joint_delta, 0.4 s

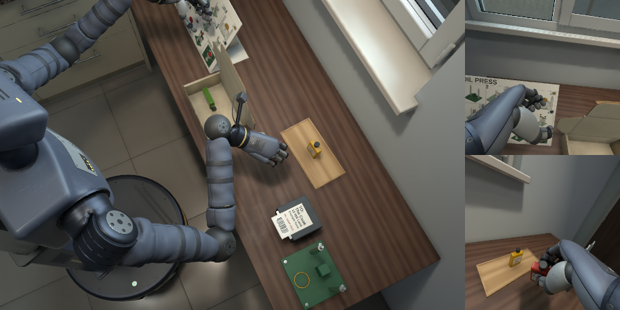R joints 33 27 -44 108 -19 -113 101, 567 -265 849, 42 -17 -89, 30 -90 31, 15, tips 16 31 124, 20 61 125, 3 60 125, -12 59 122, -28 58 109. L joints 39 29 -16 89 58 -70 34, 650 181 923, 3 -67 -74, -100 -4 0, 44, tips 15 -18 125, 21 -76 125, 4 -76 125, -12 -77 122, -28 -79 110. Torso joints 629. Camera 196 -475 1976, 21 24 -95, 75 -66 0

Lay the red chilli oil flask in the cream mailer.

R483552378644494541369485t500512497i500493498m500498500r500498500 L499500500500499501500501t500500500i500500500m500500500r500500500l500500500
